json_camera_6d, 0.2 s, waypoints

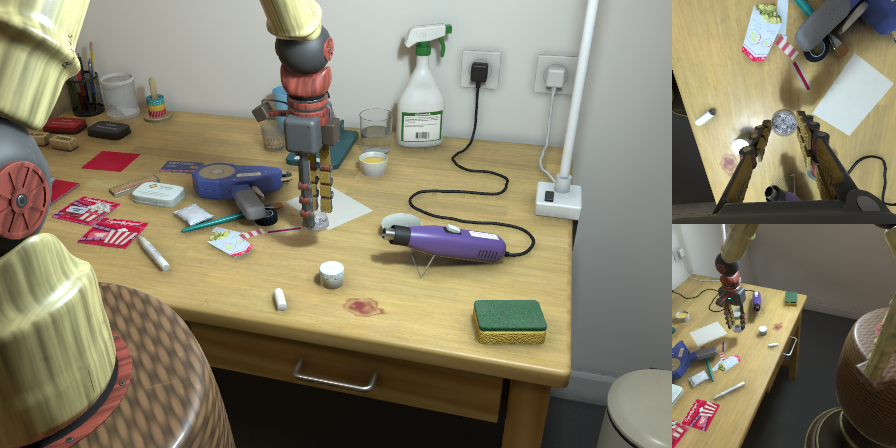R -38 -27 1162, 3 85 53, 31 -51 80, 41. Camera 655, -3 -86 -51
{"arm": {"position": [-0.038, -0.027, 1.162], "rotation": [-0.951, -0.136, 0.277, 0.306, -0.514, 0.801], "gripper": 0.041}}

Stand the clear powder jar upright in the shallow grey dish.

{"arm": {"position": [0.014, -0.035, 1.172], "rotation": [-0.924, -0.170, 0.342, 0.380, -0.510, 0.772], "gripper": 0.038}}
